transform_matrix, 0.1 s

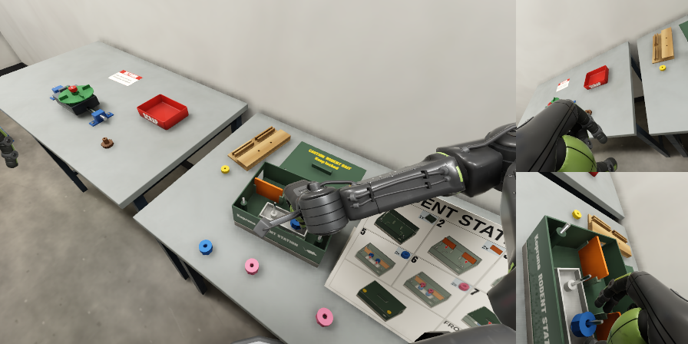R 396 -177 95, 2 -20 -98, 100 6 1, 40, tips 15 19 124, 23 74 126, 6 74 125, -10 40 66, -21 39 59. L 434 331 334, 0 1 -100, -94 34 0, 11, tips 15 -29 124, 15 -65 126, 6 -44 74, -10 -40 66, -21 -39 59. Base. Camera 99 -14 628, 64 -13 -76, -20 -98 0
right matrix: -0.059 0.998 0.022 0.396 0.977 0.062 -0.204 -0.177 -0.205 0.010 -0.979 0.095; gripper: 0.040; thumb: 0.015 0.019 0.124; index: 0.023 0.074 0.126; middle: 0.006 0.074 0.125; ring: -0.010 0.040 0.066; little: -0.021 0.039 0.059
left matrix: -0.339 -0.941 0.003 0.434 -0.941 0.339 0.005 0.331 -0.006 -0.001 -1.000 0.334; gripper: 0.011; thumb: 0.015 -0.029 0.124; index: 0.015 -0.065 0.126; middle: 0.006 -0.044 0.074; ring: -0.010 -0.040 0.066; little: -0.021 -0.039 0.059
base: 0.000 0.000 0.000

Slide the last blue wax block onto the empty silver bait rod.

right matrix: -0.060 0.998 0.021 0.397 0.977 0.063 -0.205 -0.171 -0.206 0.008 -0.978 0.130; ring: -0.010 0.041 0.066
left matrix: -0.339 -0.941 0.004 0.434 -0.941 0.339 0.006 0.331 -0.007 -0.002 -1.000 0.334; gripper: 0.010; thumb: 0.015 -0.028 0.124; middle: 0.006 -0.043 0.074; little: -0.021 -0.039 0.058
